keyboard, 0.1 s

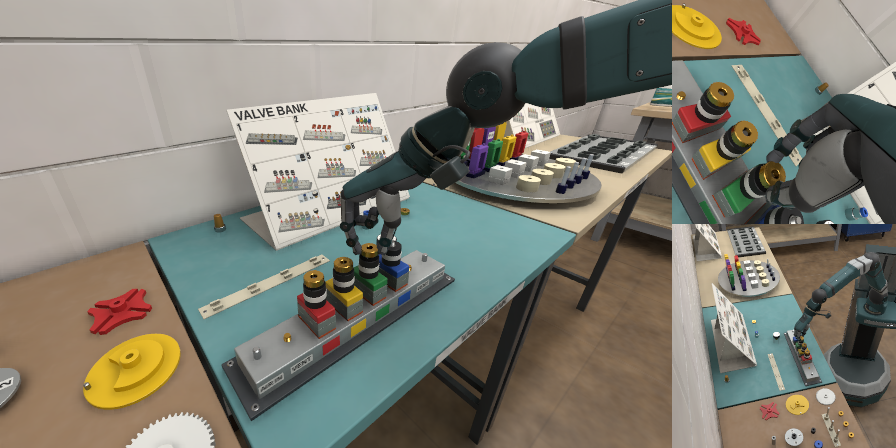R 42 238 376, 0 100 0, -87 0 50, 6, tips 7 31 125, 23 60 126, 6 45 69. Base. Camera 360, -1 47 88, 100 2 0

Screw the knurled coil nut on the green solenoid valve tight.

> x6 thumb 1 0 0 index -1 0 0
